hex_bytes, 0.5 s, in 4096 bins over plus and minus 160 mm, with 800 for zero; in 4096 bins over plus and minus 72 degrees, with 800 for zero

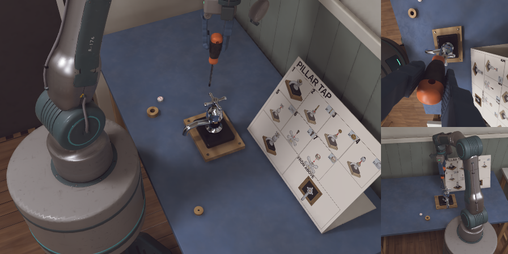R 79 831 989, -8 98 -17, 100 8 -1, 32. Base. Camera 2000, -1 77 64, 100 1 0

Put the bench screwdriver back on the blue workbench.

E617A89FA9B097C638FFA800800800
